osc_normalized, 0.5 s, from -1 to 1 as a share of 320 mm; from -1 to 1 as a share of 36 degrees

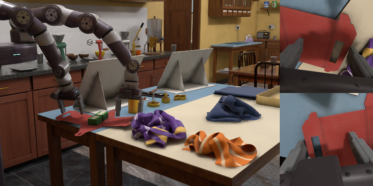R 254 282 838, -6 31 -95, 96 27 3, 94. L 529 362 839, 3 -20 -98, 96 27 -3, 94. Base. Camera 1382 -800 1256, -55 81 -21, 83 56 -1

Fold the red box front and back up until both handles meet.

[0.009, -0.141, -0.031, -0.078, -0.121, -0.015, -1.00, 0.013, 0.060, -0.027, 0.020, 0.085, -0.003, -1.00, 0.000, 0.000, 0.000]
